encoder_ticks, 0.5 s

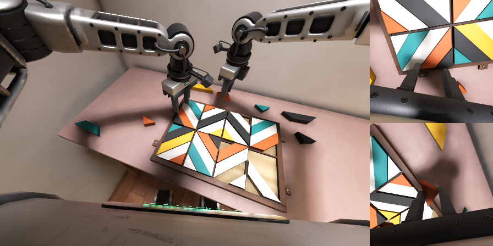R joints 106 25 -117 82 -73 73 -3, 509 -132 84, 0 -1 -100, 81 -59 1, 29. L joints 98 20 -103 96 -83 79 -54, 429 40 79, 0 0 -100, -79 62 0, 45. Torso joints 353. Base. Head 4 55. Camera 112 6 415, 57 4 -82, 7 -100 0
3251,2336,718,2982,1219,2878,2013,29,3164,2280,872,3143,1100,2943,1436,45,353,0,0,2048,2094,2673

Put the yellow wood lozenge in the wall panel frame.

3264,2315,711,3085,1206,2844,2233,0,3139,2333,867,2875,1122,2969,1425,45,353,0,0,2048,2093,2672
